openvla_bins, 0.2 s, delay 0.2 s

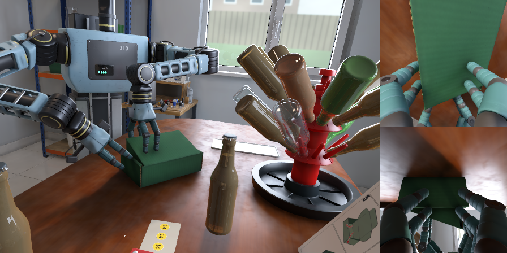R -211 92 755, 51 58 63, -61 -27 75, 46, tips 19 -31 131, 19 31 131, -19 29 131, -19 -29 131. L -148 58 800, 1 98 18, 61 14 -78, 73, tips 18 45 131, 19 -44 131, -19 -44 131, -19 45 131. Base. Camera 1136, 7 -96 -29

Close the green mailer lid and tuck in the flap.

119 122 123 127 127 128 108 128 128 128 128 128 128 128 129 128 128 125 128 126 129 131 136 127 135 163 128 128 128 128 126 129 128 128 128 128 128 128 128 128 128
